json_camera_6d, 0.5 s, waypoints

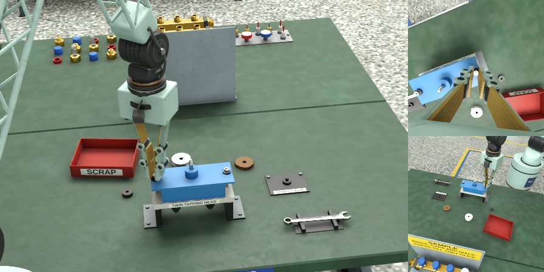R -123 83 1619, 3 83 56, -93 -18 32, 12. Base. Camera 1137, -3 -82 -57
{"arm": {"position": [-0.123, 0.083, 1.619], "rotation": [-0.366, 0.528, -0.767, -0.930, -0.182, 0.319], "gripper": 0.012}, "base": [0.000, 0.000, 0.000]}

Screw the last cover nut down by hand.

{"arm": {"position": [-0.124, 0.080, 1.620], "rotation": [-0.325, 0.540, -0.776, -0.945, -0.163, 0.282], "gripper": 0.023}, "base": [0.000, 0.000, 0.000]}
